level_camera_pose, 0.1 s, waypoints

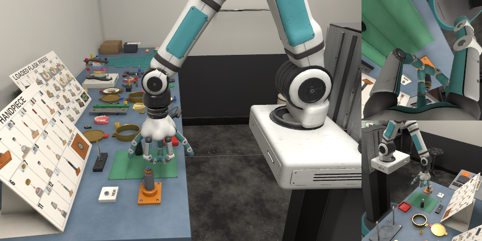R -69 482 719, 0 100 -1, 3 -1 -100, 7, tips 0 -11 131, 94 -30 143, 6 10 131, -7 9 131, -93 -30 143. Base. Camera 558, -1 44 90, 100 1 0
R483621430500600499503499400007t500500500i500500500m500500500r500500500l500500500 B500500500

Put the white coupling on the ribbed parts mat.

R487633441501600500502500400000t500516485i495501502m491487486r510489488l503501502
